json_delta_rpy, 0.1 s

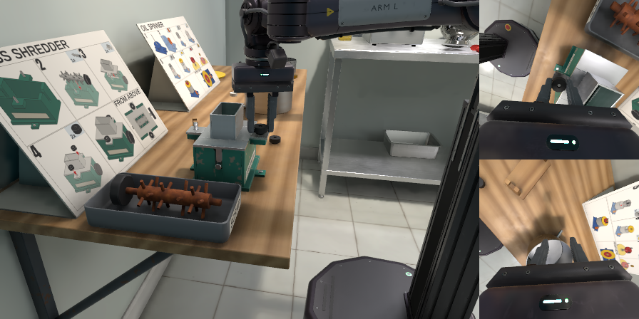R 493 -161 199, 37 6 -93, 90 -28 34, 42. L 381 230 112, 0 1 -100, 92 40 0, 28. Base. Camera 239 874 351, 25 -87 -43, -96 -28 1

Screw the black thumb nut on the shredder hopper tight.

{"left": {"position": {"x": 0.1, "y": 0.4, "z": -0.2}, "rotation": {"roll": 0.0, "pitch": 0.0, "yaw": -11.4}, "grip": 0.16}}
